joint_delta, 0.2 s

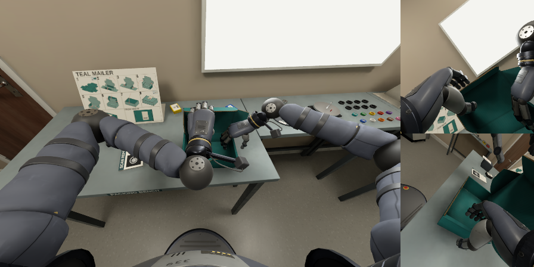R joints 75 51 -85 98 111 -61 -52, 487 -151 925, -5 2 -100, 0 100 2, 64, tips 15 7 124, 21 86 125, 4 86 125, -12 85 122, -27 86 110. L joints 82 15 -97 132 -8 -113 93, 474 -26 1094, 76 -7 -64, -64 6 -77, 49, tips 15 -15 125, 21 -79 126, 4 -79 125, -12 -79 122, -27 -82 110. Torso joints 699. Base. Head 0 48. Camera 128 0 1409, 67 0 -74, 0 -100 0

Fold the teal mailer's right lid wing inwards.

R483543544490584494486504t500498500i500502500m500502500r500503500l500503499 L482503567526603490468513t500507500i500494500m500493500r500493500l501496500 B500500500
